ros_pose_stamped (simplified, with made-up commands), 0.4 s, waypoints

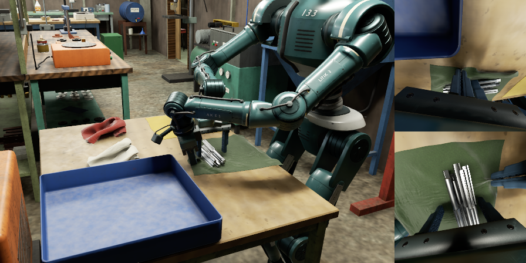R 397 -7 23, -1 0 -100, 100 -2 -1, 80. L 481 32 22, -31 -16 -94, -18 -96 22, 2. Base. Camera 873 958 518, -37 -85 -37, -92 40 2
right_pose: {position: {x: 0.3971, y: -0.0075, z: 0.0227}, orientation: {x: -0.716, y: -0.699, z: 0.002, w: 0.002}}
right_gripper: {position: 0.0803}
left_pose: {position: {x: 0.4810, y: 0.0321, z: 0.0216}, orientation: {x: 0.978, y: -0.106, z: -0.149, w: 0.099}}
left_gripper: {position: 0.0022}
base: {forward: 0.0000, left: 0.0000, turn_left: 0.000}

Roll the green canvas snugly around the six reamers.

right_pose: {position: {x: 0.3945, y: -0.0082, z: 0.0165}, orientation: {x: -0.716, y: -0.698, z: 0.002, w: 0.002}}
left_pose: {position: {x: 0.4813, y: 0.0322, z: 0.0219}, orientation: {x: 0.978, y: -0.106, z: -0.149, w: 0.098}}
left_gripper: {position: 0.0039}
base: {forward: -0.0002, left: 0.0001, turn_left: 0.000}
